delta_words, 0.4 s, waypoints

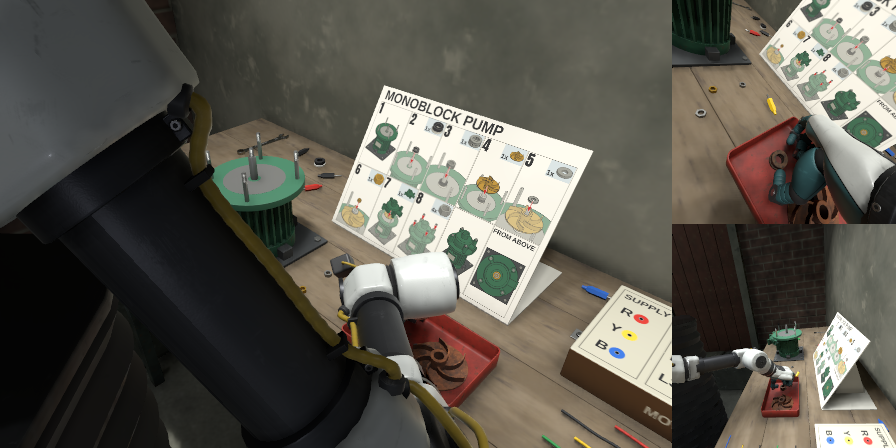R 82 571 542, -16 99 5, 28 0 96, 25, tips 16 19 107, 16 75 107, 7 44 73, -10 40 63, -22 39 57. Base. Camera 592, -1 57 82, 100 1 0

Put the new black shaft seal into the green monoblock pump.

R right 41 up 82 cw 27 open 1t500501500i500500500m500500500r500500503l501500503 B500500500
